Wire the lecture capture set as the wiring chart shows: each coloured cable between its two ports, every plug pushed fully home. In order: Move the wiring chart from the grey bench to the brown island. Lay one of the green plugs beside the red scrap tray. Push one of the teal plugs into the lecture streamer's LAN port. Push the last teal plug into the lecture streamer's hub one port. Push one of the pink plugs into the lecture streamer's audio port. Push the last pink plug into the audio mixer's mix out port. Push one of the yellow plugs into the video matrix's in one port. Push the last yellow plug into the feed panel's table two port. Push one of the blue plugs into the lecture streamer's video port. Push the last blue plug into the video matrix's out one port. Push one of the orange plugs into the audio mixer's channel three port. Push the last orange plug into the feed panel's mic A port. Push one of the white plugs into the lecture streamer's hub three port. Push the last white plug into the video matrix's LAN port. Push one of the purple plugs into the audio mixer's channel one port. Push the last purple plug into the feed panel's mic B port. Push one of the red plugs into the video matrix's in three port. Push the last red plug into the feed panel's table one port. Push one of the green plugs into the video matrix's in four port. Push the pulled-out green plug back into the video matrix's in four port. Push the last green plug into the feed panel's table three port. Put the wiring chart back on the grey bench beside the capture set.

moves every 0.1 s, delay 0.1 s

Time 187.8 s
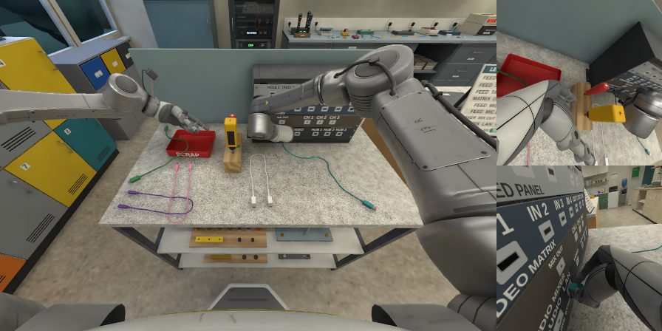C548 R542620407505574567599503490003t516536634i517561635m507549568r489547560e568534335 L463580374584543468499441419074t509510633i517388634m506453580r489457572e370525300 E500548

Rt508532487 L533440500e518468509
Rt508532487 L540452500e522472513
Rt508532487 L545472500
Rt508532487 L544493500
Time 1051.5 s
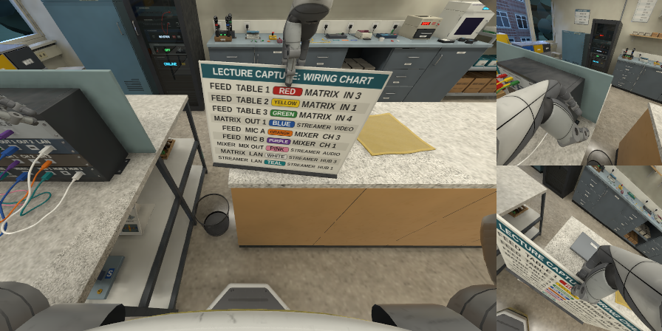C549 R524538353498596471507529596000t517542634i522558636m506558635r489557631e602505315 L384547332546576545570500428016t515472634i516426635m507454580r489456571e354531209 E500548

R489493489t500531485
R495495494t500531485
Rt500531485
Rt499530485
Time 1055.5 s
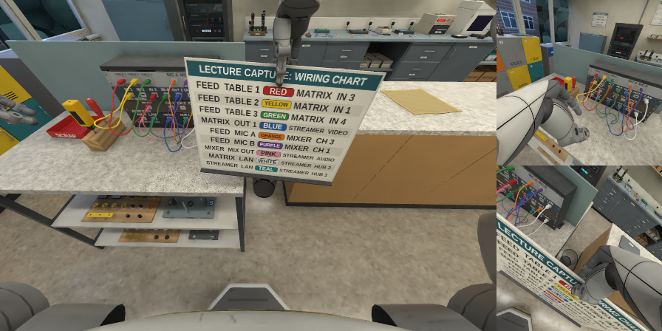C548 R520536349498596471507529595000t517542634i523557636m506558635r488557631e601504316 L384547332547576545570500428016t515472634i516426635m507454580r489456571e355531210 E500548

Rt493530485i497484492 B494523500
Rt493531485i496488494r500497499 B497511500
Rt494532485i496492497 B499507501
Rt493531486i497489496r500494498 B500512500
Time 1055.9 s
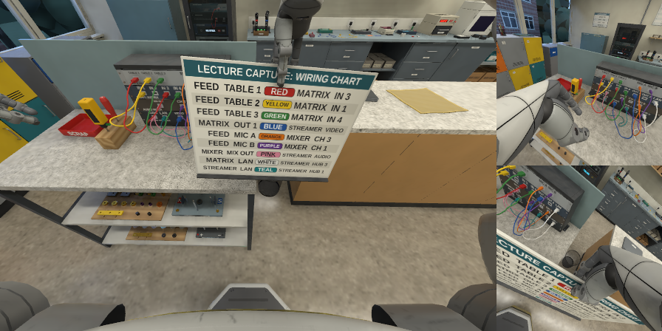C548 R521536350498596471507529595000t517541634i526556635m506559635r488560632e602504316 L385547332547576545570500428016t515472634i516426635m507454580r489456571e355531210 E500548

Rt493530486i496487495 B500521500
Rt493529486i495485493 B500531500
Rt493529486i495483492 B500541500
Rt493529486i496481491r501499500 B500549500
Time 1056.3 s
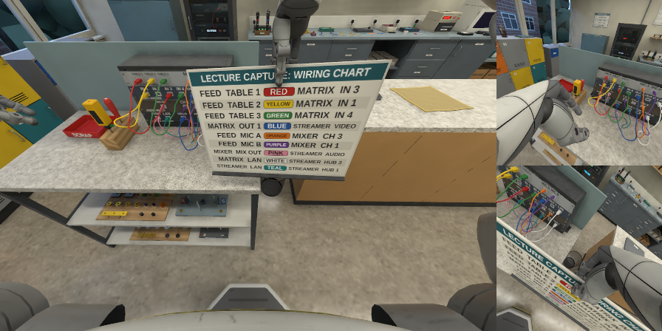C549 R519537349497596471507529595000t517543634i525559636m506558634r488556631e598503316 L383547332546577545570500428016t515472634i516426635m507454580r489456571e352531209 E500548

Rt493529486i497480491 B500555500
Rt492529486r500498500 B500560500
Rt492529486i497480491r500497499 B500563500
Rt492529486i497481492r500496498 B500564500
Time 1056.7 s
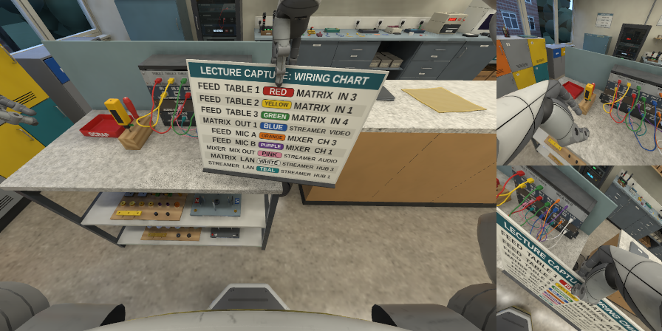C548 R520536349498596471507529595000t517543634i525558636m506558635r488557632e596504316 L384547332546576545570500428016t515472634i516426635m507454580r489456571e351531209 E500548

Rt492529486i495485494r500495498 B500565500
Rt493531486i493494498 B500563500
Rt493532485i495493497r500492497 B500559501
Rt493531486i496487494r501493497 B500553501
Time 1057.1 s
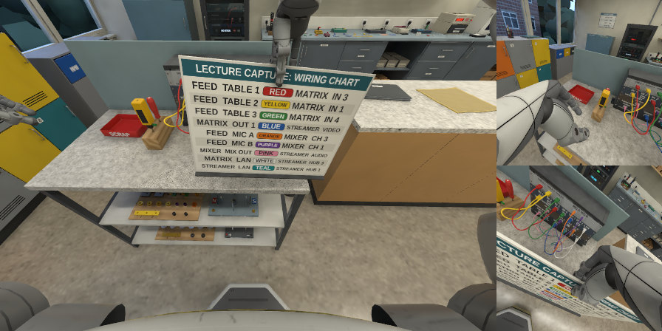C548 R520536349498596471507529595000t517541634i526557636m506558635r488559633e600503316 L384547332546576545570500428016t515472634i516426635m507454580r489456571e355531209 E500548

Rt493529486i495481491r501496498 B500547500
Rt493529487i494478491r501500500 B500539500
Rt493529486r500501501 B500530500
Rt493530486i493483493r500498499 B500519500
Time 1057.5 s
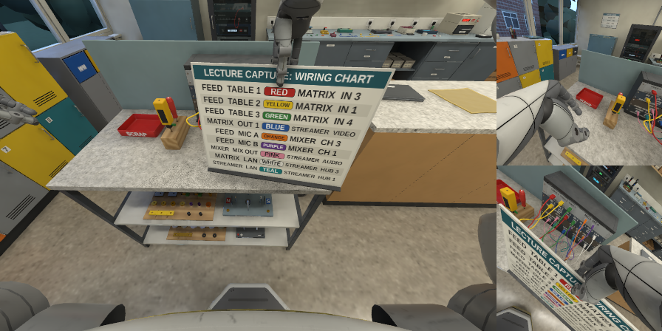C548 R520536349498596471507529595000t517542634i529558636m506557634r489556632e600504316 L385547332547576545570500428016t515472634i516426635m507454580r489456571e354531209 E500548

Rt493531485i494487494r500494498 B500509500
Rt493531485i494487494r500491496
Rt493530486i495484493
Rt493530486i495482492r500493497
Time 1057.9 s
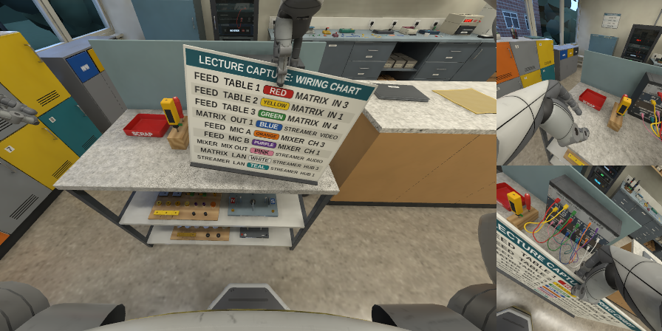C548 R521536349498596471507529595000t517542634i526558636m506559635r489558633e602504316 L385547332547576545570500428016t515472634i516426635m507454580r489456571e355531209 E500548

Rt493530486i496479491r500497499
Rt493530486i496477490m500494497r500500501
Rt493530486
Rt492530486i496477489r500499500
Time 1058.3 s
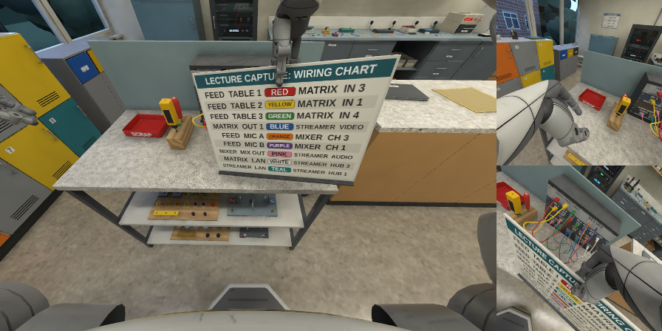C548 R520536349498596471507529595000t517542634i524560637m506557634r488554631e600503316 L384547332546576545570500428016t515472634i516426635m507454580r489456571e354531209 E500548

Rt492530486r500497499
Rt492530486i496479490r500495498
Rt493530485i495483492
R501498499500499500500t493531485i495485493r501492497
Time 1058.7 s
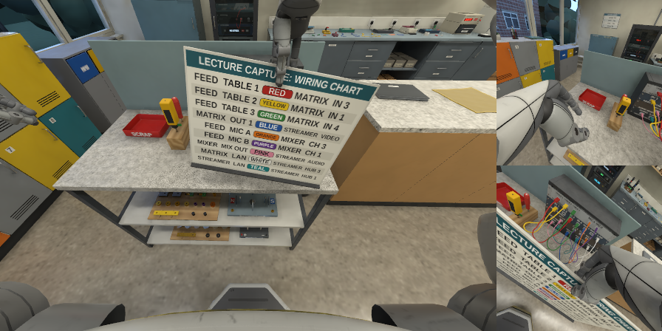C548 R520536349498596471507529595000t517541634i527556636m507558635r488558633e600504316 L384547332546576545570500428016t515472634i516426635m507454580r489456571e354531209 E500548

R503502501500497499500t493531485i494486494m499494497
R504507503500495498500t493532485
R505509505500494498500t493531486i494483493r500495498
R505510505500493498500t493530486i495479490
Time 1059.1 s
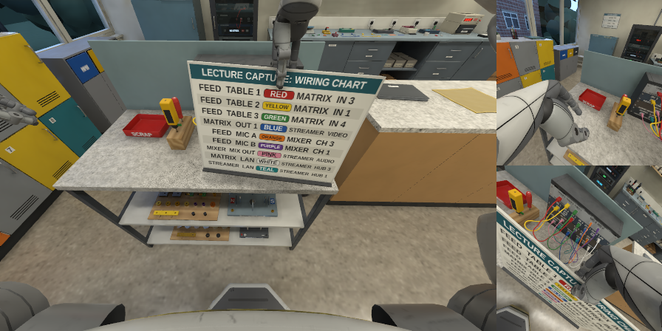C548 R521539350501596471504529596000t517542634i526559636m506557634r489554632e600505317 L384547332546576545570500428016t515472634i516426635m507454580r489456571e354531209 E500548

R505511505500493497500t493530486m500495498
R504512506500492497500t493530486i493479491
R503512507500492498500t493531486i494482492
R504512508500493498500t493531486r501493497
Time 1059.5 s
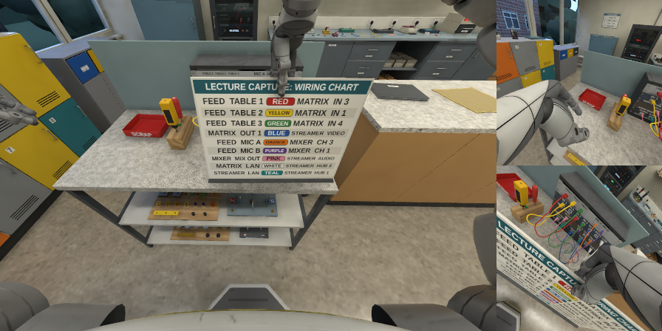C548 R522544353508596472495529596000t517541634i527557636m506557635r488556633e601508318 L384547332546576545570500428016t515472634i516426635m507454580r489456571e354531209 E500548

R504511508500494497500t493530486i495481491
R504510508500494497500t493531485i493483492
R503509507500494498500t493531486i494483492
R503507507500495499500t493531486i497480491
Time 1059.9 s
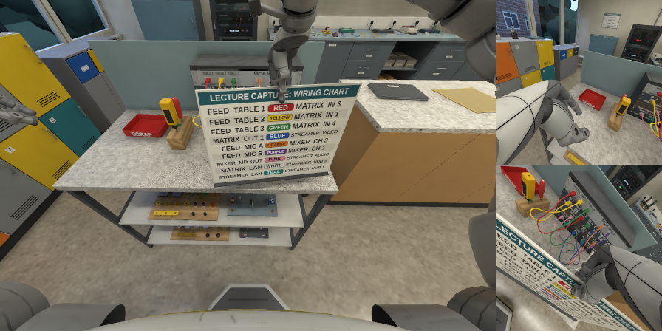C549 R524551357514595472487530595000t517541634i524557636m507557635r489556633e601511319 L384547332546576545570500428016t515472634i516426635m507454580r489456571e354531209 E500548

R502506506500497499500t493531486
R502506506t492530486i499476489
R502506506t492530486i499475488
R502505505t492530486i498476488r500498499
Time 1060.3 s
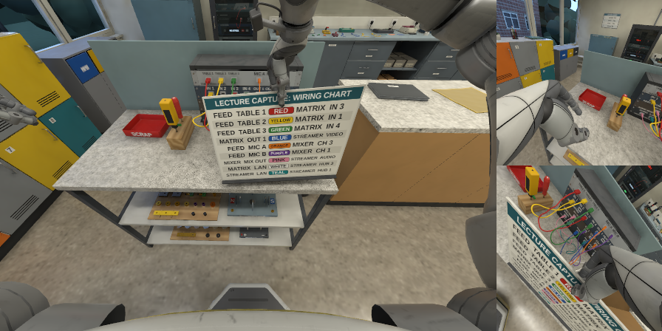C549 R524555361517595473483530594000t517542634i522559636m506556635r489552631e601514320 L384547332546576545570500428016t515472634i516426635m507454580r489456571e354531209 E500548

R502504505t492530486i496478490
R502503504t492531486i496480491r500495498
Rt493532485i496484492r500493497
Rt493532485i495486493r500491496
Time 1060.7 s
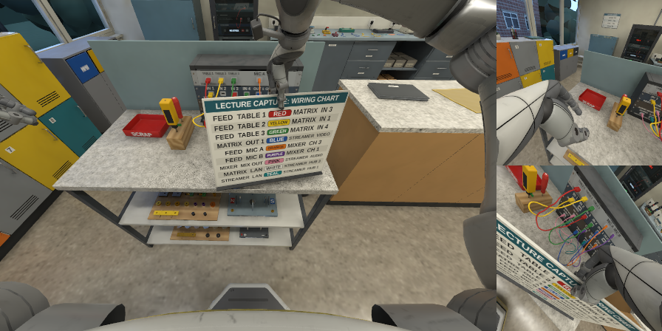C549 R525558363517595473482530594000t517540635i527555636m507557635r489557633e601516321 L384547332546576545570500428016t515472634i516426635m507454580r489456571e354531209 E500548

Rt493532485i495487494
Rt493532485i494488495
Rt493532485i495485493r500492496
Rt493532485i494483492m500496498
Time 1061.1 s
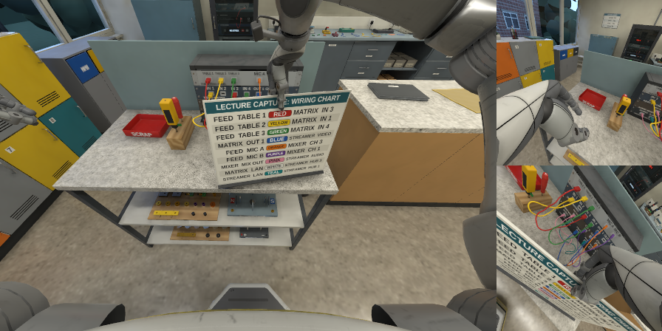C549 R525558363517595473483530594000t517541634i527557636m507557635r489555632e601516321 L384547332546576545570500428016t515472634i516426635m507454580r489456571e354531209 E500548

R501498498t493531485r500495498
R502501496500501499500t493532485
R502503495500502499500t493532485r501493497
R502502495500502499500t493531485
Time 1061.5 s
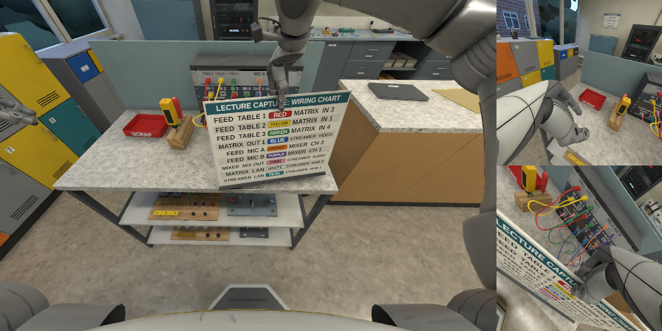C549 R525560363518595473484530594000t517541634i527557636m507557635r488555633e601516321 L384547332546576545570500428016t515472634i516426635m507454580r489456571e354531209 E500548

R501502496500502499500t493531485
R501502497t493531486r500492496
R501502497t493531486
R501502498t493531485i494482491r500494497
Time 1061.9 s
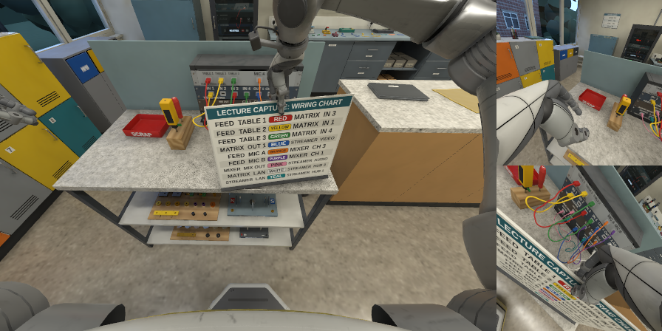C548 R525562362518595473486530594000t517541634i527557636m507557635r489555632e601517321 L384547332546576545570500428016t515472634i516426635m507454580r489456571e354531209 E500548

R501502498t494531485
R501502498t494531485
R501501502t494531485i494483492
R500500506t494532485
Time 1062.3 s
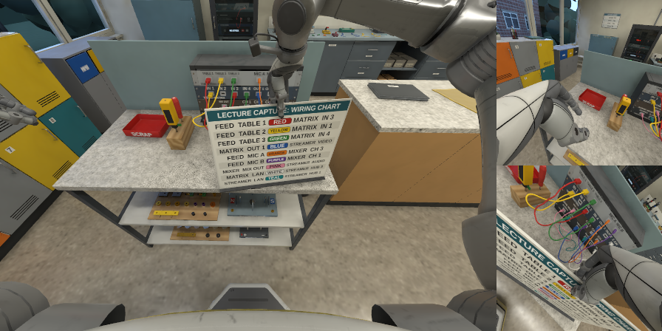C549 R526564361518595473486530594000t517541634i527556635m507557635r488555632e602518321 L384547332546576545570500428016t515472634i516426635m507454580r489456571e354531209 E500548

R499499509t494532486r500493496
R499499511t494532486i493484493
R499500512t494532486
R499501512t494532485i492485493
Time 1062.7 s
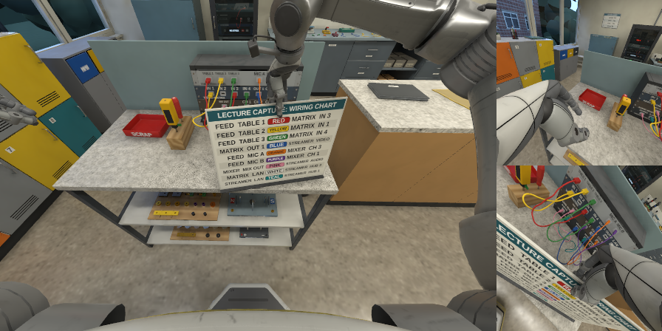C549 R525565366518594473486530594000t517540635i530555635m507557635r488556632e600519323 L384547332546576545570500428016t515472634i516426635m507454580r489456571e354531209 E500548

R499501511t495533485m499497499
R499502510t495532485i493483492r501493497
R499502510t494531485i497480490
R499501509t494531486m500495498
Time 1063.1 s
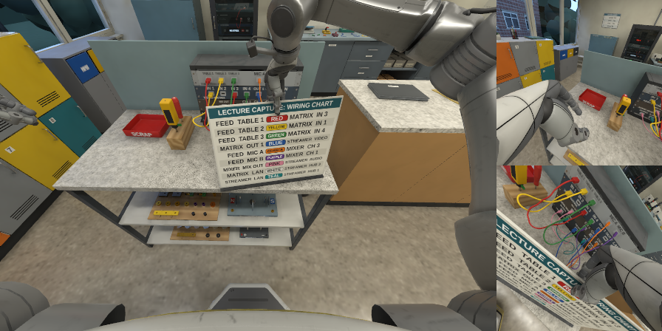C548 R524567371518594472486530594000t517541634i523556636m506557635r488556632e598520324 L384547332546576545570500428016t515472634i516426635m507454580r489456571e354531209 E500548

R499501508t494531486i496481491
R499501508t494531486
R500502507t494531486r500492496
R500502507t494531486i494483492
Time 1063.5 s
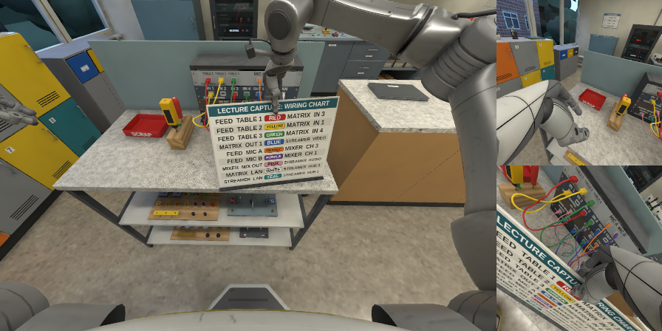C548 R524569375518594472486530594000t517541634i527556636m507557635r489556632e596521325 L384547332546576545570500428016t515472634i516426635m507454580r489456571e354531209 E500548

R500502506t494531486
R500502506t494531486
R500501505t494531486m500496498
R500501505t495531486
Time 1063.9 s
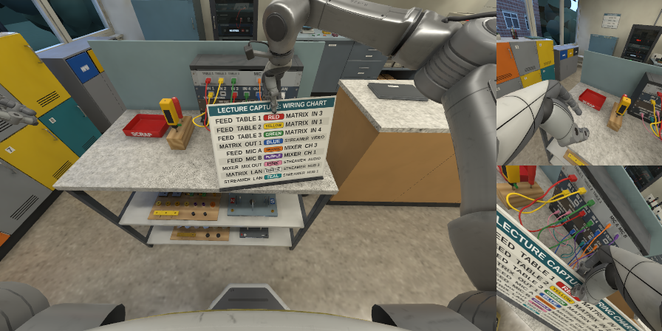C548 R523570378518594472486530594000t517541634i530555635m507557635r488556632e594522326 L384547332546576545570500428016t515472634i516426635m507454580r489456571e354531209 E500548

Rt495531486
R501499500t495531486
Rt495531486i491483492m499497498
Rt495531486
R501500498t498526489i492483492r501493496
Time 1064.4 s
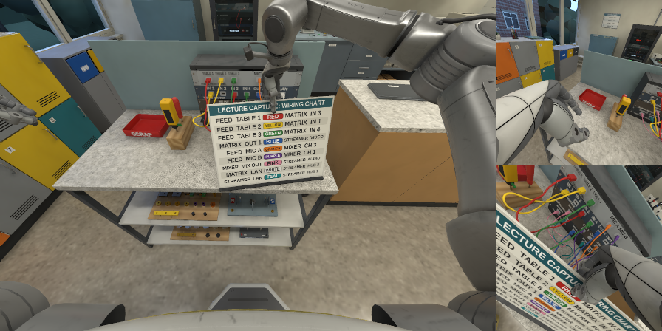C548 R523571380518594472486530594000t517541634i528556636m507557635r488557632e593523327 L384547332546576545570500428016t515472634i516426635m507454580r489456571e354531209 E500548

Rt498511496i497493497m500498499r500497499
Rt500499500i503499500m501499500r500499500
Ri507499500m501500500r499500500
Rt500499500i502500500
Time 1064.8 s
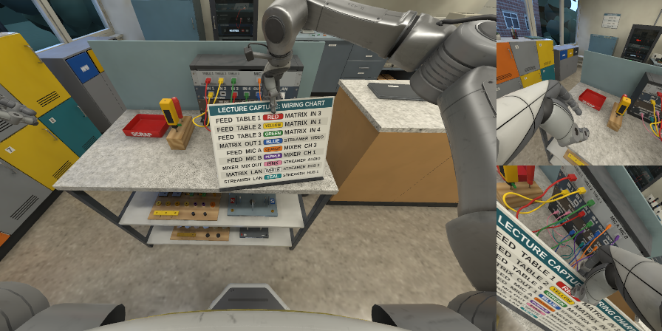C549 R523571380518594473486530594002t517540634i528557636m507558635r488558633e593523327 L384547332546576545570500428016t515472634i516426635m507454580r489456571e354531209 E500548

Rt500499500i501500499m500501500r500501499
Rt500498500i500501499m500502500r501502499
Rt499494500i501507499m500507500r501507499
Rt499492500i498512499m500510500r501507498
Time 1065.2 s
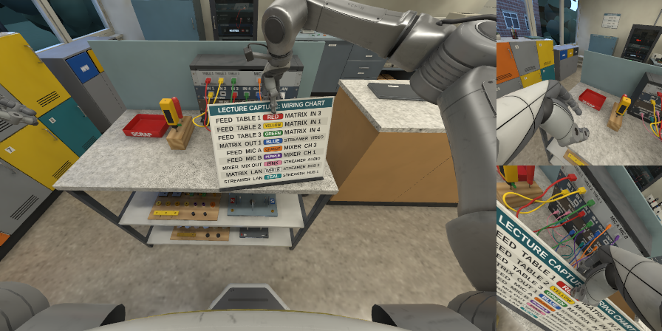C548 R523571380518594473486530594006t516538634i530560636m508560636r488561632e593523327 L384547332546576545570500428016t515472634i516426635m507454580r489456571e354531209 E500548

Rt499491500i495515498m499513499r500511498
Rt499491500i497512500m499511500r500511500
Rt499491500i497509501m499509500r500512501
Rt499494500r500507501
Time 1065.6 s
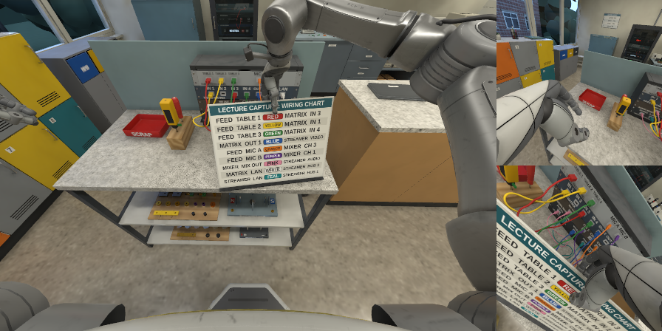C548 R523571380518594473486530594032t515527634i527576635m507575635r489573631e593523327 L384547332546576545570500428016t515472634i516426635m507454580r489456571e354531209 E500548

Rt500498500i499502500
Ri499500500
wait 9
R501498499
R499490501
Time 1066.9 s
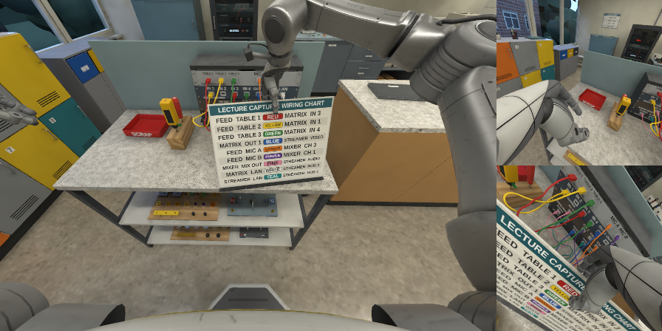C548 R523571380518594473486530594038t514524634i525578636m506578635r489578631e593523327 L384547332546576545570500428016t515472634i516426635m507454580r489456571e354531209 E500548

R497479504
R495466505
R494458503
R497458488
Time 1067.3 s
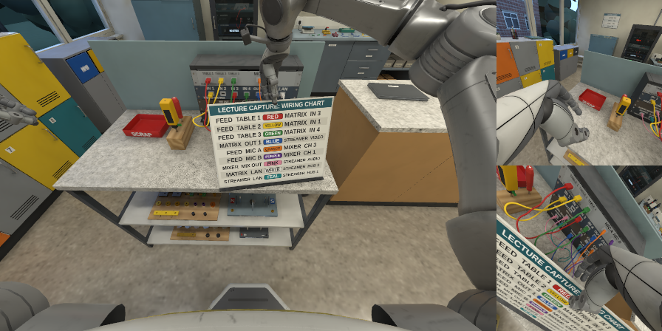C548 R521559382518594472486530594038t514524634i525578636m506578635r489578631e589517327 L384547332546576545570500428016t515472634i516426635m507454580r489456571e354531209 E500548

R502464470501501500500
R508476460502508502500
R511487459502516505500t500499500
R512498462502521507500t499496500i500504500m500504500r500504500
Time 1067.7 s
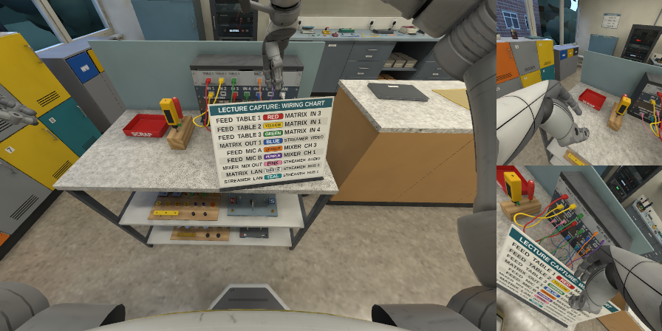C548 R522548369512596474496527596038t514524634i525578636m506578635r489579631e595511322 L384547332546576545570500428016t515472634i516426635m507454580r489456571e354531210 E500548

R512505465503523507500t499492500i500507500m500507500r500508500
R512511467504524506500t498490500i500510500m500510500r500510500
R512514469504525506500t498489500i500511500m500511500r500511500
R512518470505524506500t498489500i500511500m500511500r500511500
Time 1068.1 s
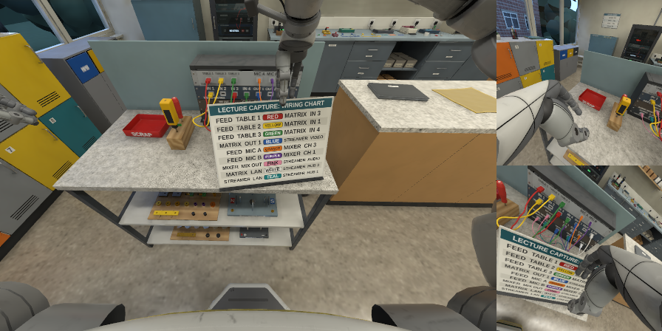C548 R525552356494598479526522594059t512513634i525589636m506589635r489589631e604510317 L384547332546576545570500428016t515472634i516426635m507454580r489456571e354531209 E500548

R512521471505524506500t498489500i500511500m500511500r500511500
R511524473506524505500t498489499i500511500m500511500r500511500
R510526475506524504500t498489499i500511500m500511500r500511500e504502498
R508529478506524503500m500508500r500508500e499495499
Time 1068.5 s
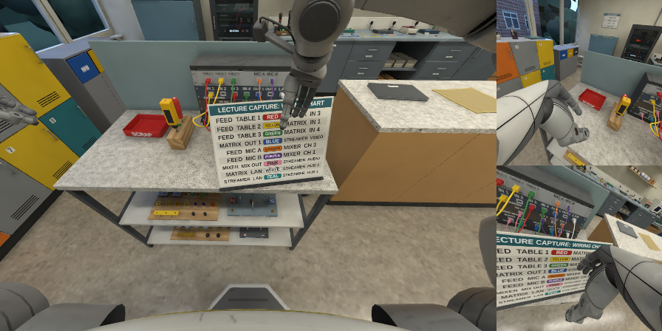C548 R528560347483598491552517584084t511501634i525601636m507601636r489602632e609512315 L384547332546576545570500428016t515472634i516426635m507454580r489456571e354531210 E500548

R507531480507524503500e494493501
R505532484508524502500e487496507
R504534488508523502500e480497510
R501535493508523501500e471492513
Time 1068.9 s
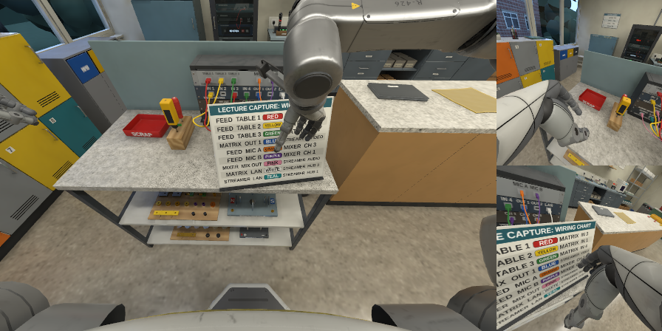C548 R530573340478597508577512563095t510495633i525607636m507607636r489608632e607510316 L384547332546576545570500428016t515472634i516426635m507454580r489456571e354531210 E500548

R499535496508523500500e464495516
R497535498508524500500e458499518
R497535499508524499500e453500518
R496535500508524498500e449501517
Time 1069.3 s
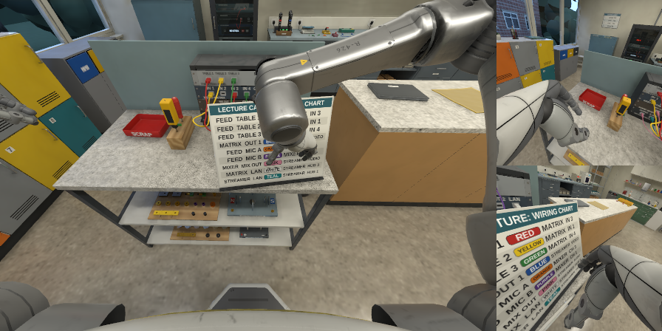C548 R530590340485595528595506531095t510495634i525607636m507607635r489608632e588508324 L384547332546576545570500428016t515472634i516426635m507454580r489456571e354531210 E500548

R496535500508523497500e447507516
R496540502507519498500e452515515
R496544505505514498500e463526515
R498546506502508499500e476535514
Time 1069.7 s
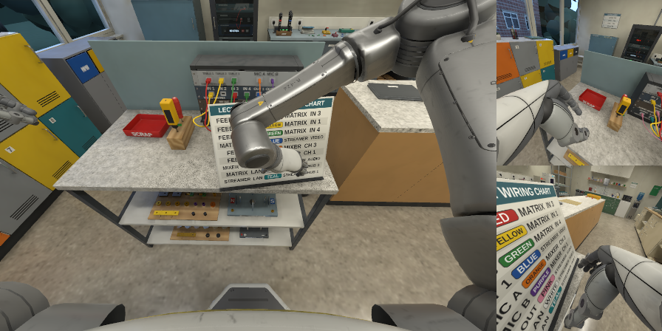C548 R528607342498592540600500504095t510495634i525607636m507607635r489608632e569514331 L384547332546576545570500428016t515472634i516426635m507454580r489456571e355531210 E500548

R500544507e486534511
R501537507
R502531507
R501524506
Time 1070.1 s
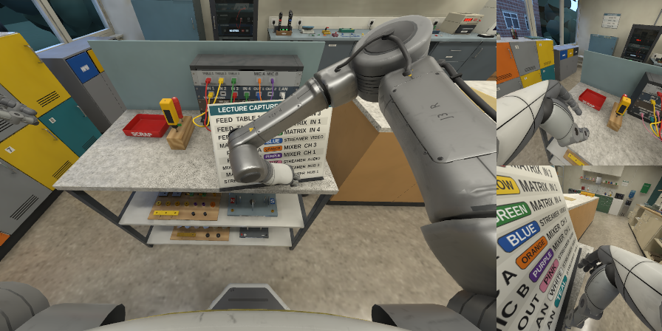C548 R528622345500592540600500501095t510495634i525607636m507607635r489608632e565524334 L384547332546576545570500428016t515472634i516426635m507454580r489456571e354531209 E500548

R501519506
R501511503
R501504501
R501500499
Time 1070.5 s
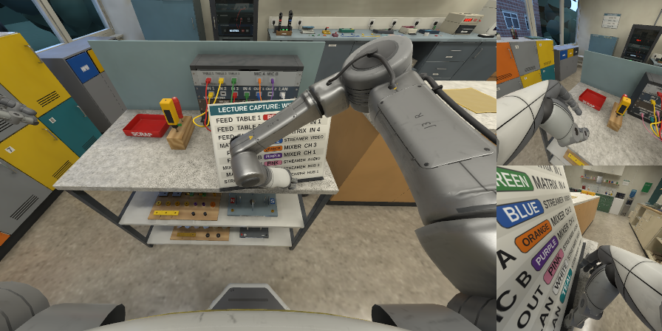C548 R528629347500592540600500501095t510495634i525607636m507607635r489608632e564530335 L384547332546576545570500428016t515472634i516426635m507454580r489456571e354531209 E500548

hold
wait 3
R501499500
hold
hold
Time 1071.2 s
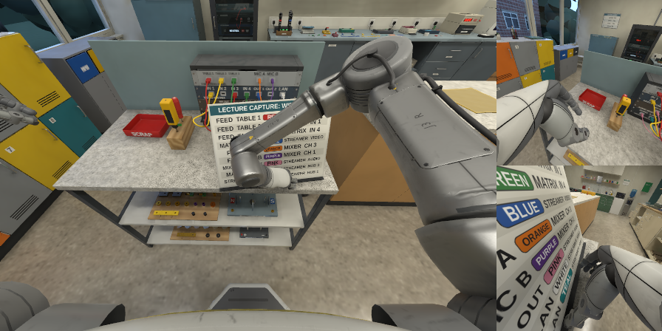C548 R528629348499592540600500501095t510495634i525607636m507607635r489608632e564531335 L384547332546576545570500428016t515472634i516426635m507454580r489456571e354531210 E500548

hold
R501499503
R500499507
R500499509
R500499510
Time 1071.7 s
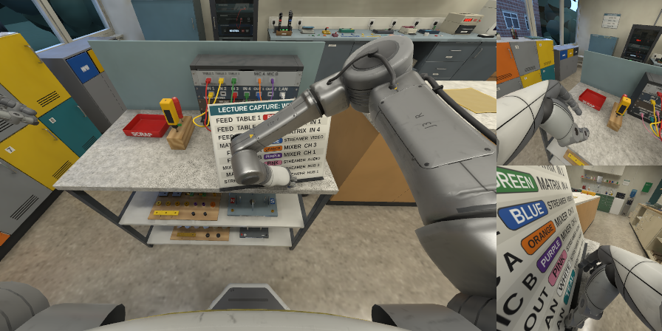C548 R528629350499592540600500501096t510495633i525607636m507607635r489608632e564531335 L384547332546576545570500428016t515472634i516426635m507454580r489456571e354531210 E500548

R500499511501500500500
R499500512
R499500512
R499500512i501500500
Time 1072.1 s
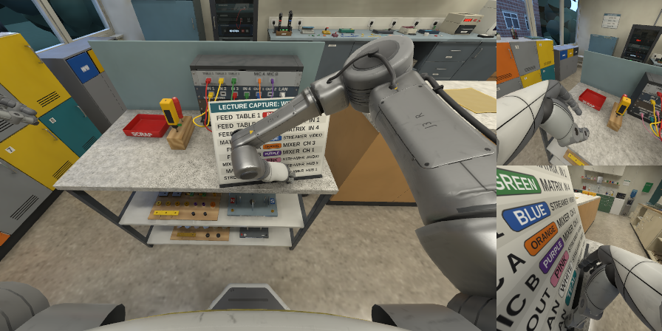C548 R527629354500591541600500501096t509495633i524607636m507607635r489608632e564531335 L384547332546576545570500428016t515472634i516426635m507454580r489456571e354531210 E500548

R500500512
R500500512
R500500512t500500501
R499500512
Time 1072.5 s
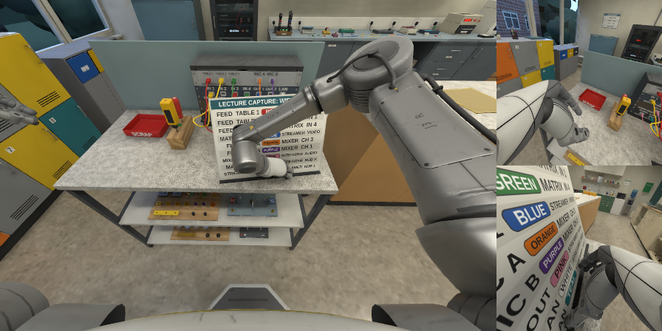C548 R527629360500591541600500501096t509495633i524607636m507607635r489608632e565531335 L384547332546576545570500428016t515472634i516426635m507454580r489456571e354531210 E500548

R499500511i501500500
R499500511
R499500510t500505501i500497501m500499500
R500499510t500509501i500495501m500497500
